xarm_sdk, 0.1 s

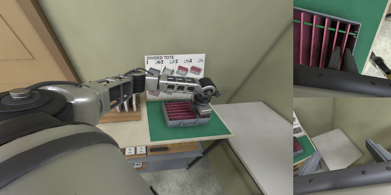R 376 -330 559, 87 4 -50, 27 -88 39, 110. L 530 66 55, 12 -12 -99, -69 -72 0, 13. Base. Head 42 43. Camera 102 55 502, 55 49 -68, 67 -75 0
right.set_servo_cartesian([376.5, -329.7, 559.3, 141.5, -50.6, 48.7])
right.set_gripper_position(850)
left.set_servo_cartesian([529.6, 66.0, 55.0, 179.8, -9.8, -43.6])
left.set_gripper_position(99)
base.move(0.0, 0.0, 0.0)
head.move(41.8, 42.9)

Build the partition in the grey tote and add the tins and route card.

right.set_servo_cartesian([376.3, -329.6, 559.5, 141.5, -50.6, 48.7])
left.set_servo_cartesian([529.6, 66.0, 60.6, 179.9, -9.8, -43.5])
base.move(-0.4, 0.0, 0.0)
head.move(41.6, 42.9)
